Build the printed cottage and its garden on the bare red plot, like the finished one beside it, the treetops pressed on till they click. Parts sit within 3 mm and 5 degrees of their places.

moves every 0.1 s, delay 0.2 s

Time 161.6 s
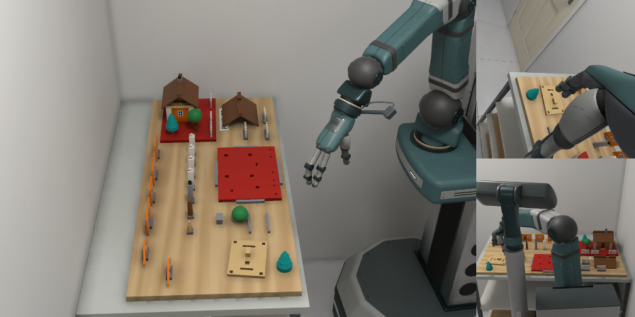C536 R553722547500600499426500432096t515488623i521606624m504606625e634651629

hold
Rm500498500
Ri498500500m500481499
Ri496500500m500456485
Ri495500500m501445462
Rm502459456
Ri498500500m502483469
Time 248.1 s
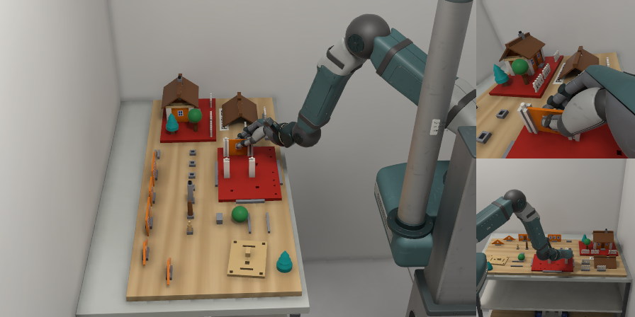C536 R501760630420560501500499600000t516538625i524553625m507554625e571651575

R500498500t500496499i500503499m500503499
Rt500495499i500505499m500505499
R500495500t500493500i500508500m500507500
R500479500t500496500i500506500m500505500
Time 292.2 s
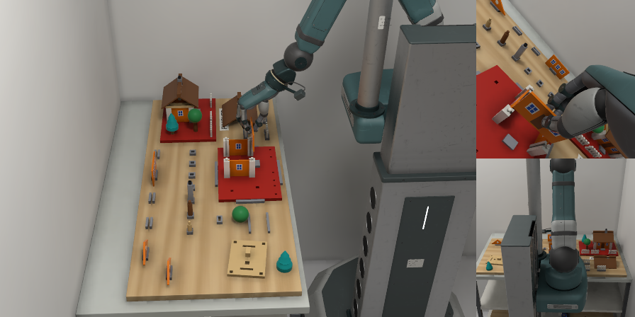C536 R509738616496600503401496486001t515538624i523554625m507552626e583610626

hold
R500507502500501501500
R499513504499501503500
R499511503
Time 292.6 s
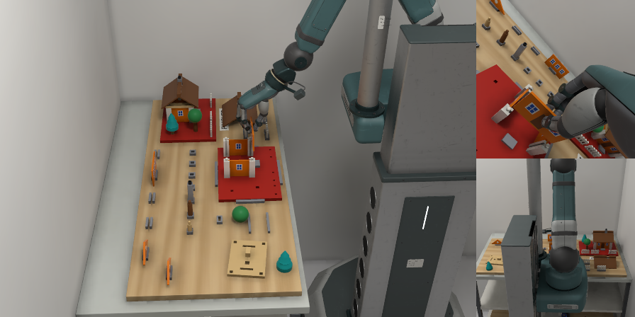C536 R509738616496600503401496487001t515538624i523554625m507552626e583610626

hold
R501500500500500500500
R501500500
hold
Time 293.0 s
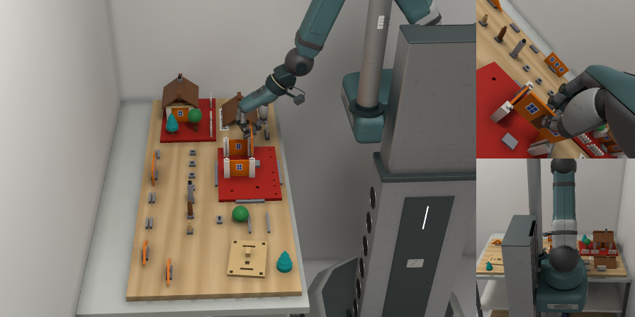C536 R508741617493600502401493488001t515538624i523554625m507552626e580612627

hold
R500500500
hold
hold
R500501500500500501500
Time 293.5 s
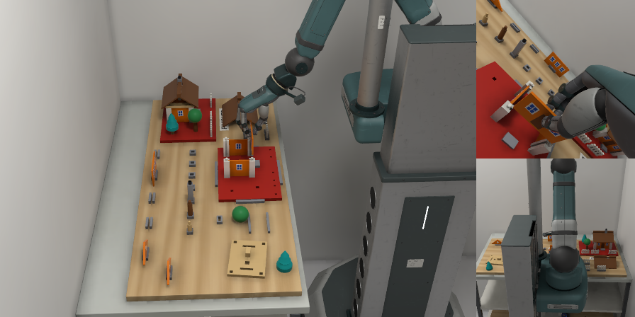C536 R508742617493600502401494488001t515538624i523554625m507552626e580612626

R500502500
R500505499
R500507499
R500508500
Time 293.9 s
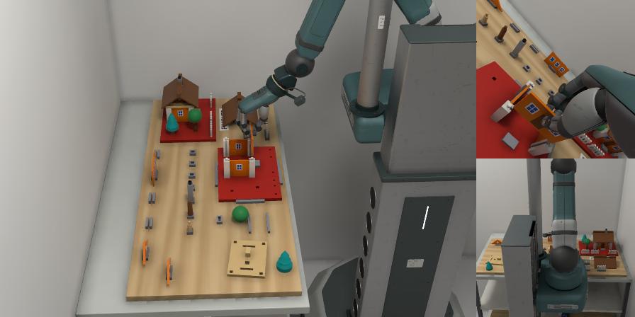C536 R508742617492600502401493488001t515538624i523554625m507552626e579613626

R501507500
R501504500
hold
R500500500
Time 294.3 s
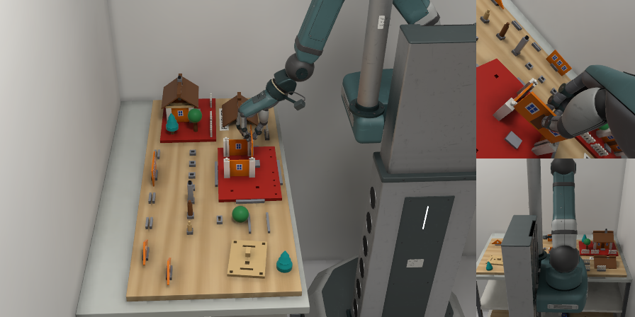C536 R508745617492600502401493488001t515538624i523554625m507552626e576614626

hold
R500501500
R500508500
R500517501
R500525501
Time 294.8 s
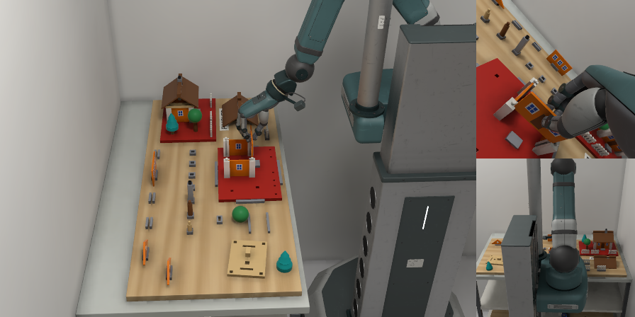C536 R508746617492600502401493488001t515538624i523554625m507552626e576615626

R500528500t500505499m499496498
R500523500
R501516500
R500507500
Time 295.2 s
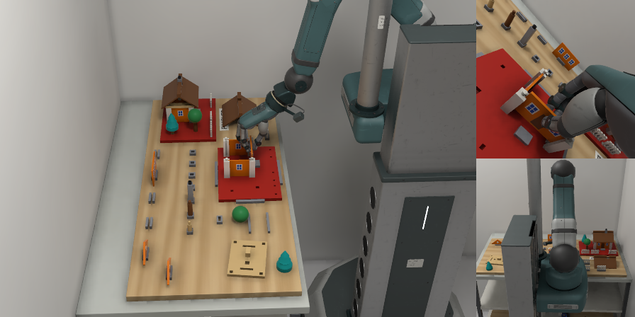C536 R508756617493600502401493488001t515537624i523554625m506552625e568621626

R500502500
hold
hold
Rt500502499i500499499m500498499
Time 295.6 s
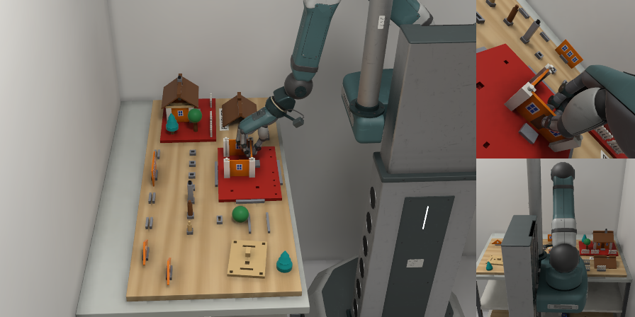C536 R508758617492600502401493488000t515538624i523554625m506552625e565624625

R500500500t499500500i500499500m500499500
R500499500t500498500i500502500m500502500
Rt500496500i500505500m500505500
R500498500t500494500i500508500m500510500
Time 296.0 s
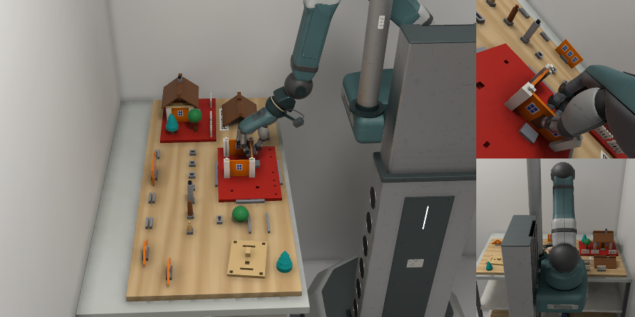C536 R508758617492600502401493488002t515536624i523554625m506552626e565624625

R500496500t500496500i500506500m500508500
R500484500
R497472500
R480471497499501500500
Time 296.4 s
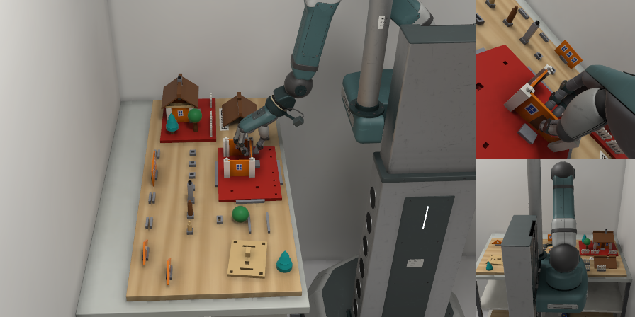C536 R508757617493600502401493488015t515531624i523561625m506561625e566623625

R460480494499501499500m501500500
R443491492498502498500
R438497491498502497500
R438499491498502498500
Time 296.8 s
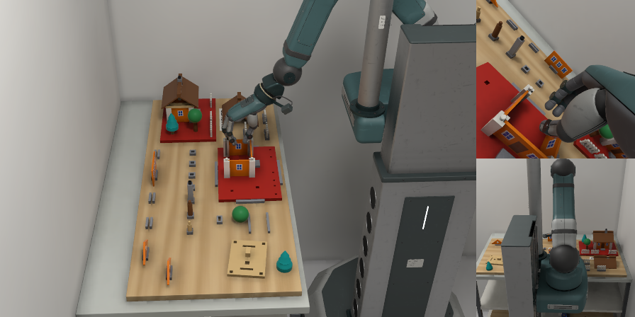C536 R500748616493600501401493489015t515531624i523562625m506562625e571618626

R438500491498502498500
R437500491498502499500
R436500490498502499500
R437500490498502499500
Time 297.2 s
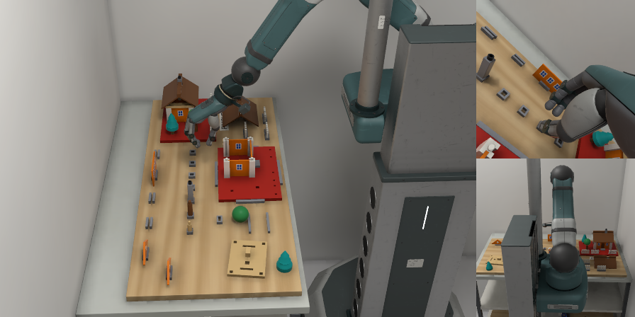C536 R472747612498600499400498492016t515531624i523562625m507562625e561628624

R439503491498502499500
R450516493498502499500
R465530495
R482535497
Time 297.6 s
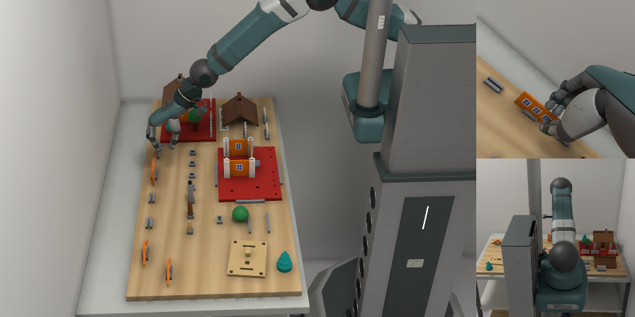C536 R447748608500600496400500495016t515531624i523562625m507562625e549643623

R494530499
R500518500
hold
R500501500t500501500
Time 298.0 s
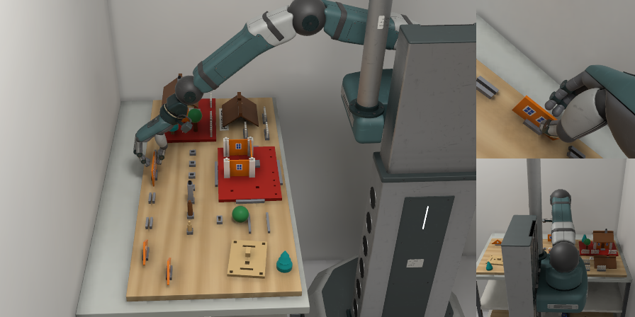C536 R440760607501600496400501496016t515531624i523562625m507562625e542659622

hold
Rt500505500i500496500m500495500
Rt500505500
Rt500505500i500496500m500494500
Rt500505500i500496500m500494500
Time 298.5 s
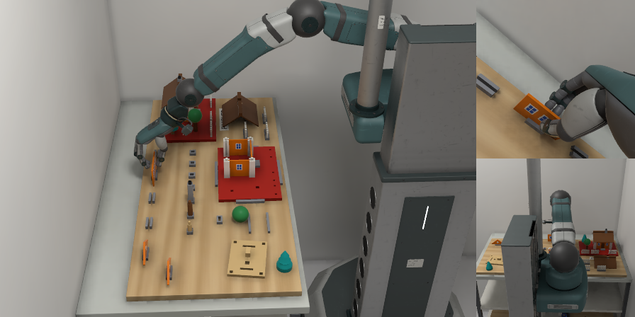C536 R440761607500600496400500496013t515533624i523561625m507561625e542660622

Rt500505500i500496500m500494500
Rt500505500i500496500m500495500
Rt500500499i500496500m499500499
Rt500504499i500499500m499497499
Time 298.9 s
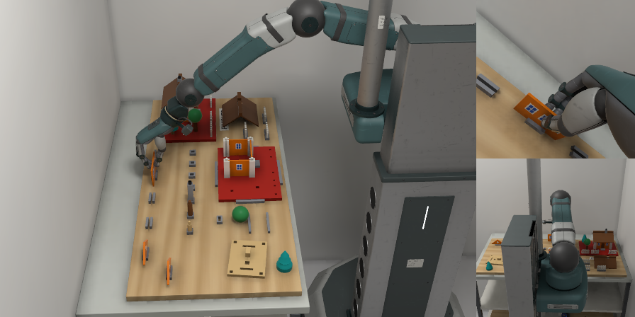C536 R440761607500600496400500496003t515538625i523556625m507555626e542660622

Rt501509497i500499499m499495497
Rm500495498
R500498500
R500489500i499498499
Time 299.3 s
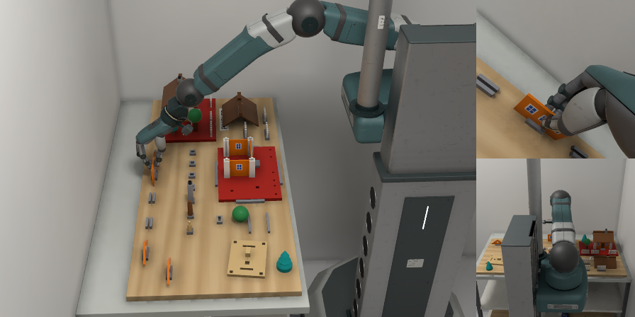C536 R440761607500600496400500496001t515538625i524554625m506554626e542660622

R501476500t500507498
R506460501
R513450502
R529456503
